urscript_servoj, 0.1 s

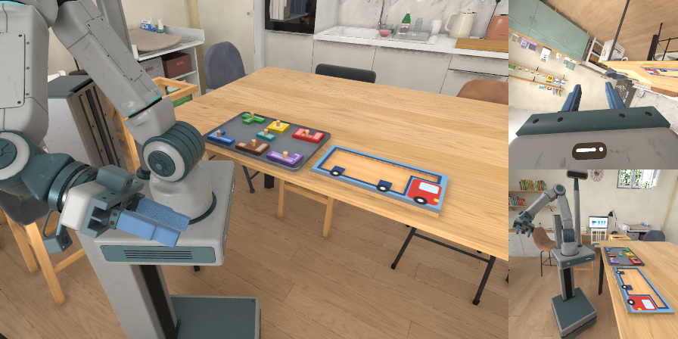R joints 15 -27 -84 138 52 58 30, 150 -311 267, 92 -15 -36, -2 91 -42, 45. Torso joints 584. Base. Camera 271 -596 555, -4 83 -56, 100 3 -2
servoj([0.2581, -0.4778, -1.4683, 2.4058, 0.9052, 1.0050, 0.5179])
rq_move(150)
set_torso([0.584])
set_base([0.000, 0.000, 0.0000])

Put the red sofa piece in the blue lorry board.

servoj([0.1737, -0.3896, -1.3623, 2.3338, 0.8212, 0.9596, 0.4369])
